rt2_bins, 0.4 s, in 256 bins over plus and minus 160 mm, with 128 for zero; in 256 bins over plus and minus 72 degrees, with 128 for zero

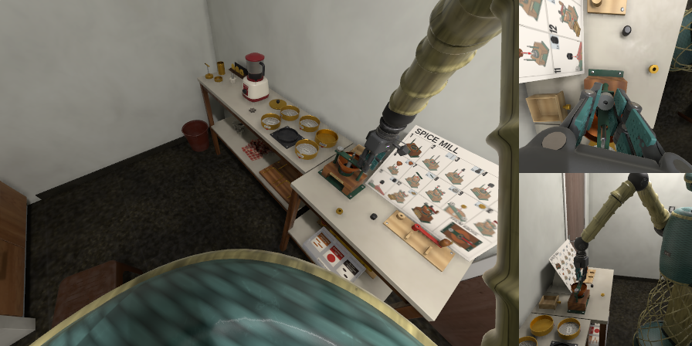R 768 -114 165, 1 0 -100, -75 67 0, 23. Camera 119 35 730, 58 28 -77, 44 -90 0

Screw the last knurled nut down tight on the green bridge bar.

0 128 129 128 129 128 119 254
